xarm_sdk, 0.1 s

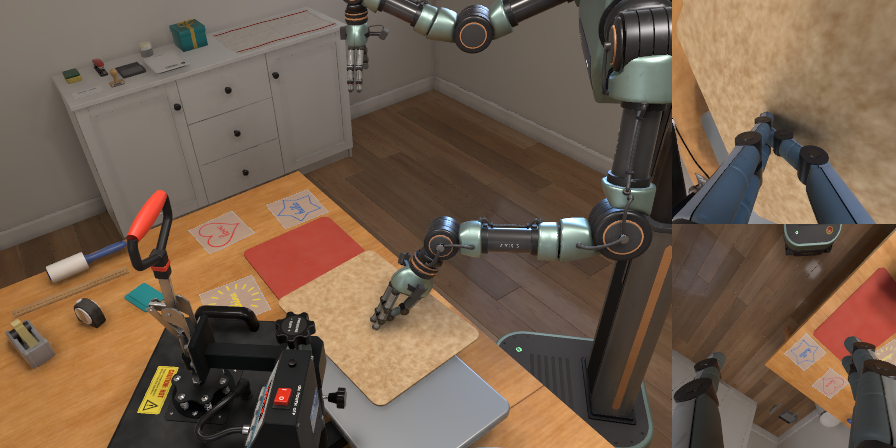R 656 -237 402, 0 0 -100, 0 100 0, 126, tips 0 -75 146, 12 74 147, -12 74 147. L 490 382 117, 47 19 -86, -80 -32 -51, 0, tips 0 -17 141, 12 -20 158, -12 -20 158. Camera 322 1244 1062, 23 -76 -61, -97 -23 -8
right.set_servo_cartesian([655.9, -237.3, 402.5, -179.9, -0.1, 180.0])
right.set_gripper_position(850)
right.move_thumb(0.0, -74.9, 145.6)
right.move_index(11.5, 73.6, 146.7)
right.move_middle(-11.5, 73.6, 146.7)
left.set_servo_cartesian([489.9, 381.7, 116.6, -149.6, 0.3, -68.2])
left.set_gripper_position(0)
left.move_thumb(0.0, -16.9, 141.0)
left.move_index(11.5, -20.4, 157.5)
left.move_middle(-11.5, -20.4, 157.5)

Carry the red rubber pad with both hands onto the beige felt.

right.set_servo_cartesian([662.2, -236.4, 398.9, -182.9, 1.5, 179.9])
right.set_gripper_position(758)
right.move_thumb(0.0, -63.8, 145.6)
right.move_index(11.5, 62.5, 146.8)
right.move_middle(-11.5, 62.5, 146.8)
left.set_servo_cartesian([494.4, 380.1, 130.0, -149.8, 0.2, -68.2])
left.move_thumb(0.0, -34.1, 125.1)
left.move_index(11.5, -14.7, 156.7)
left.move_middle(-11.5, -14.7, 156.7)
